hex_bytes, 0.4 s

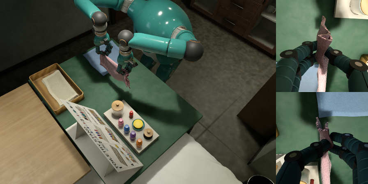R -157 855 873, 0 100 0, 75 0 66, 0, tips 0 5 141, 12 21 146, -12 19 145. L -29 855 743, -2 100 0, -75 -1 -66, 0, tips 0 10 146, 12 -6 147, -12 -5 148. Base. Camera 1057, 4 81 58, 100 -5 0

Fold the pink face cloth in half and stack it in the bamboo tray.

80A7F88118008017E2FFF8008008008008008008008008008088057F481481E801FFF800800800800800800800800800800800800
